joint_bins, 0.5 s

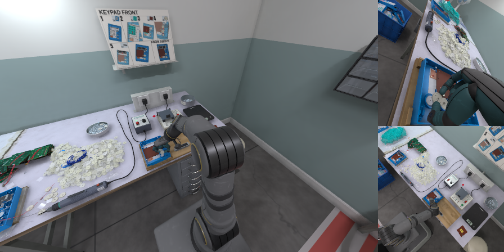R joints 4 7 -6 117 47 52 -98, 441 41 41, 0 0 -100, 50 86 0, 9, tips 15 23 91, 15 53 92, 5 37 55. Torso joints 339. Base. Head -29 41. Camera 13 118 580, 66 -37 -65, -49 -87 0

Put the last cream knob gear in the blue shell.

128 128 128 128 128 128 127 0 128 128 128 128 128 128 128 128 128 128 128 128 128 128 128
